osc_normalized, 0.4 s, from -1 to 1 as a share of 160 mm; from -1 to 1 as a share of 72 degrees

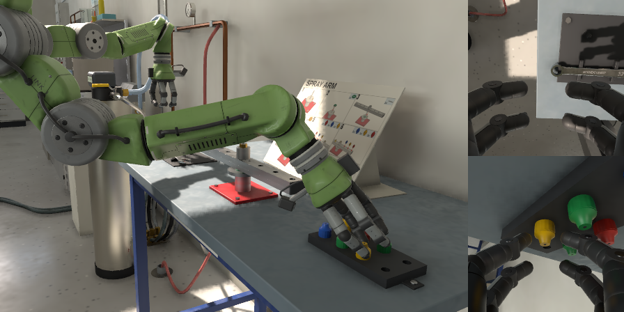R 574 -499 50, 45 -46 -77, 71 70 0, 30, tips 18 -22 146, 18 24 146, -18 23 147, -18 -23 146. L 561 440 159, -1 -1 -100, 2 -100 1, 35, tips 19 25 130, 18 -25 131, -18 -25 130, -18 25 130. Base. Camera 86 -923 328, 47 85 -23, 88 -48 1

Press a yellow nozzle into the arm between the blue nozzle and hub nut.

[-0.001, 0.000, -0.035, 0.000, 0.000, 0.000, 0.98, 0.000, 0.127, -0.066, 0.000, -0.178, -0.092, 0.000, -0.180, -0.100, 0.000, 0.176, -0.093, 0.000, 0.000, 0.000, 0.000, 0.000, 0.000, 0.46, 0.000, 0.000, 0.000, 0.000, 0.000, 0.000, 0.000, 0.000, 0.000, 0.000, 0.000, 0.000, 0.000, 0.000, 0.000]
